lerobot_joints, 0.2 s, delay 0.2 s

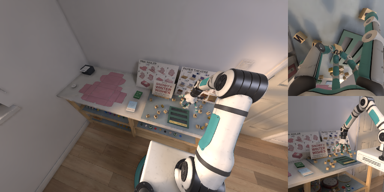R joints 4 39 99 8 46 -155, 595 -11 75, -7 11 -99, -81 57 12, 19, tips 0 -18 146, 101 -33 139, 11 16 147, -9 13 145, -101 -33 139. Torso joints 688. Base. Camera 15 209 828, 59 19 -78, 30 -95 0
{"j1.pos": 4.1, "j2.pos": 39.5, "j3.pos": 99.0, "j4.pos": 8.4, "j5.pos": 46.1, "j6.pos": -154.8, "grip.pos": 12, "thumb_x.pos": 0.0, "thumb_y.pos": -17.5, "thumb_z.pos": 146.1, "index_x.pos": 100.7, "index_y.pos": -32.9, "index_z.pos": 139.0, "middle_x.pos": 11.3, "middle_y.pos": 16.4, "middle_z.pos": 146.6, "ring_x.pos": -9.1, "ring_y.pos": 12.7, "ring_z.pos": 145.2, "little_x.pos": -100.9, "little_y.pos": -32.7, "little_z.pos": 138.8, "t1.pos": 687.7, "forward.pos": 0.0, "left.pos": 0.0, "turn_left.pos": 0.0}

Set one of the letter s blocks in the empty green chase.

{"j1.pos": 4.1, "j2.pos": 49.5, "j3.pos": 85.0, "j4.pos": 11.9, "j5.pos": 58.5, "j6.pos": -143.7, "grip.pos": 3, "thumb_x.pos": 0.0, "thumb_y.pos": -14.5, "thumb_z.pos": 144.9, "index_x.pos": 100.1, "index_y.pos": -32.5, "index_z.pos": 139.1, "middle_x.pos": 7.8, "middle_y.pos": 10.4, "middle_z.pos": 143.6, "ring_x.pos": -8.7, "ring_y.pos": 12.2, "ring_z.pos": 145.2, "little_x.pos": -99.4, "little_y.pos": -32.2, "little_z.pos": 139.8, "t1.pos": 687.8, "forward.pos": 0.0, "left.pos": 0.0, "turn_left.pos": 0.0}
